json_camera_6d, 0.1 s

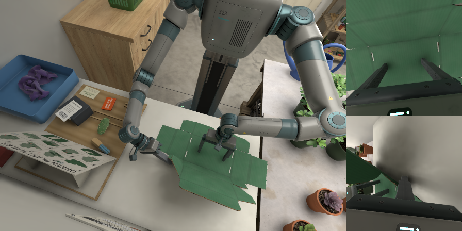R -18 229 865, 66 59 46, -67 18 72, 0. L 199 199 901, -11 64 76, -94 -32 14, 120. Base. Camera 875, 5 -53 -85
{"right": {"position": [-0.018, 0.229, 0.865], "rotation": [-0.345, 0.785, -0.514, -0.665, 0.181, 0.724], "gripper": 0.000}, "left": {"position": [0.199, 0.199, 0.901], "rotation": [-0.338, 0.700, -0.629, -0.935, -0.325, 0.141], "gripper": 0.120}, "base": [0.000, 0.000, 0.000]}

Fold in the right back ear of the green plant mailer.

{"right": {"position": [-0.015, 0.223, 0.864], "rotation": [-0.340, 0.773, -0.535, -0.681, 0.190, 0.707], "gripper": 0.000}, "left": {"position": [0.202, 0.201, 0.911], "rotation": [-0.339, 0.721, -0.604, -0.936, -0.322, 0.141], "gripper": 0.120}, "base": [0.000, 0.000, 0.000]}
